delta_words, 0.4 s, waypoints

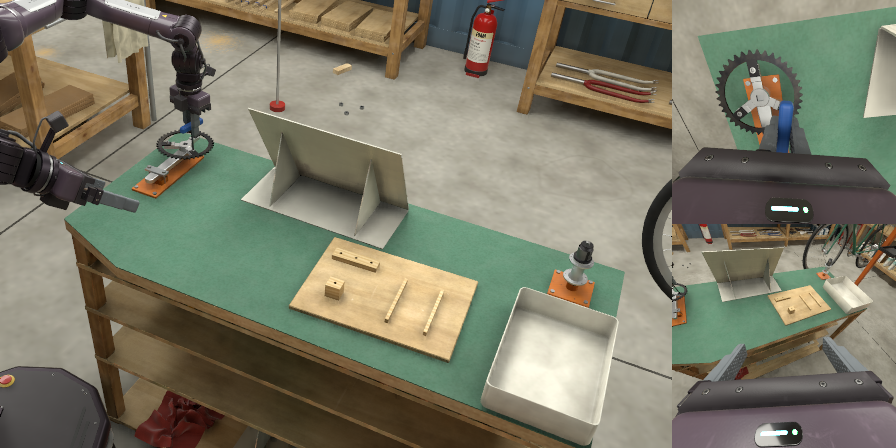R -331 731 995, 66 59 46, 67 -20 -71, 110. L -328 1024 1722, 0 100 0, 81 0 -59, 15. Base. Camera 1992, 4 61 79, 100 -7 0

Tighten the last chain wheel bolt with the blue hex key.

R right 1 away 1 tipaway 0 L right 1 down 2 cw 32 close 15 B500500500
